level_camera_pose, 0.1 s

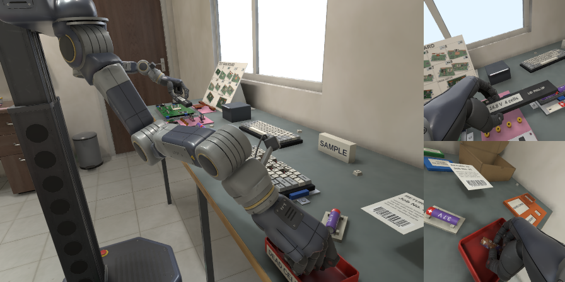R 130 354 350, 13 98 16, 77 0 -64, 5, tips 18 33 107, 18 61 109, 6 45 63, -10 43 55, -22 42 50. L -171 231 1303, 29 89 -34, -92 17 -35, 26, tips 15 -26 124, 23 -67 126, 6 -67 126, -10 -43 56, -22 -42 51. Base. Camera 363, -3 34 94, 100 8 0
R533588337513598516577500436005t500500500i500500500m500500500r500500500l500500500 L457558576529589466408517465026t500500500i500500500m500500500r500500500l500500500 B500500500

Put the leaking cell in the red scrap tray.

R533589337513598516577500436000t500503499i500498499m500499500 L457558576529589466408517465011t501483495i500510497m500508497
